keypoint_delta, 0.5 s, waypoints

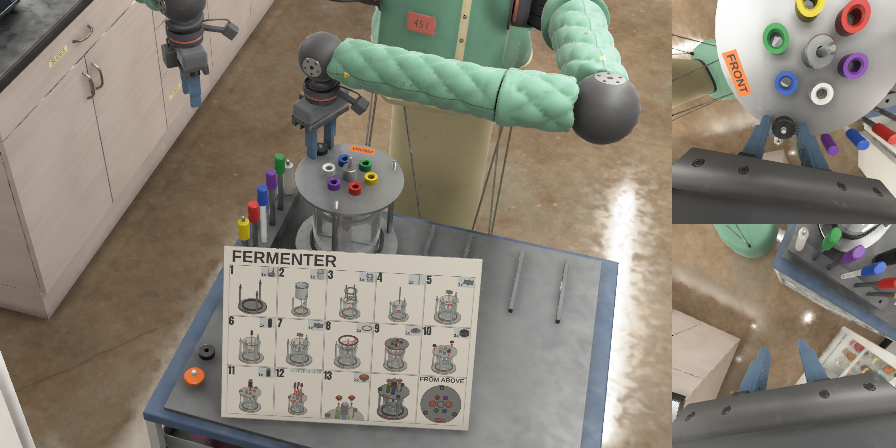R -257 1015 1453, 0 100 0, 41 0 -91, 39. L -5 1095 1395, 0 100 0, -69 0 -73, 37. Base. Camera 1304, 2 68 73, 100 -2 0

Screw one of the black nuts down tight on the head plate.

R500500500 L499499500560501487443501512 B500500500
